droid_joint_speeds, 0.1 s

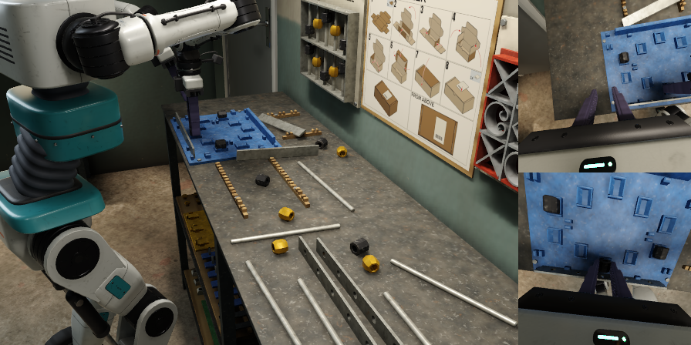R joints 98 8 -111 95 -83 69 109, 405 12 31, 0 0 -100, -42 -91 0, 25. L joints 99 52 -107 116 -105 62 43, 493 181 83, 34 -15 -93, -42 -91 0, 36. Torso joints 332. Base. Camera -365 -1151 552, 59 68 -43, 75 -67 -2

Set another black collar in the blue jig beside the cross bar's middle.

[0.00, 0.00, 0.00, 0.00, 0.00, 0.00, 0.00, 0.72, 0.00, 0.00, 0.00, 0.00, 0.00, 0.00, 0.00, 0.72, 0.000, 0.000, 0.000, 0.00]
